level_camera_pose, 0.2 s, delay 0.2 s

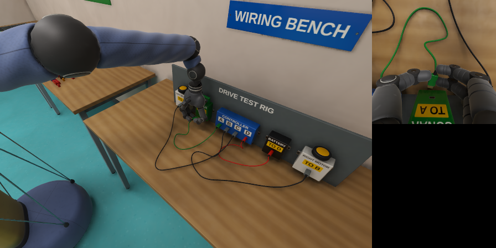R 30 590 672, -3 100 -3, -73 -1 68, 7, tips 0 -16 158, 15 13 160, -15 14 160. Base. Camera 648, -1 67 74, 100 1 0
R507648418497600497427499568007t500500500i500500500m500500500 B500500500

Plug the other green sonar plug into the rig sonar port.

R509648419493600502419493559000t500518488i500484490m500482490
